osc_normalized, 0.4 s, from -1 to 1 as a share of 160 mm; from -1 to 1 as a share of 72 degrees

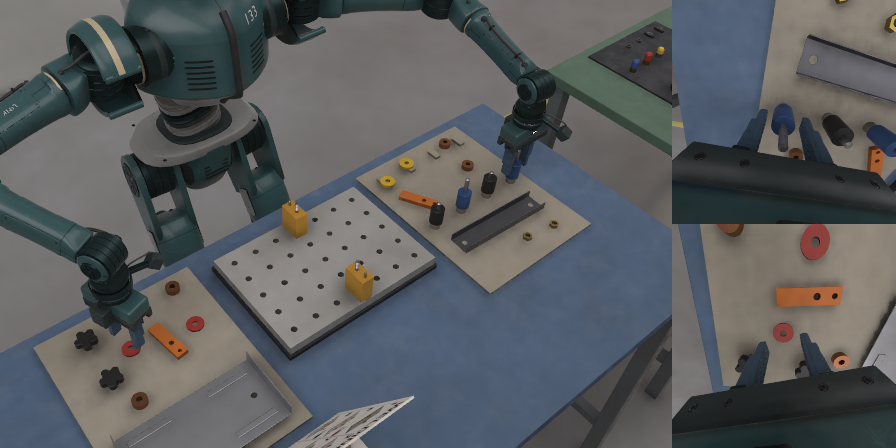R 381 -402 904, 0 0 -100, 94 34 0, 45. L 494 498 907, 0 0 -100, 0 -100 0, 46. Base. Camera 1176 -602 1971, -53 45 -72, 63 78 3

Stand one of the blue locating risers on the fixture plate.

[0.000, 0.000, 0.000, 0.000, 0.000, 0.000, 0.19, -0.002, 0.001, -0.064, -0.001, 0.003, -0.004, 0.97, 0.000, 0.000, 0.000]
